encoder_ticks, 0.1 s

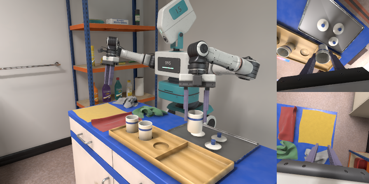R joints 109 40 -88 97 -82 97 -122, 497 -185 156, 17 0 -99, -1 -100 0, 40. L joints 99 68 -81 84 -101 99 -127, 513 500 123, 20 17 -97, -63 78 0, 56. Torso joints 216. Base. Camera 1114 934 404, -59 -77 -24, -79 61 -1
3293,2503,1050,3149,1119,3157,661,40,3177,2820,1128,3005,900,3179,602,56,216,0,0,2048

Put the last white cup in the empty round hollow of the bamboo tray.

3293,2503,1050,3149,1119,3156,660,40,3168,2742,1126,2939,887,3166,613,51,216,0,0,2048
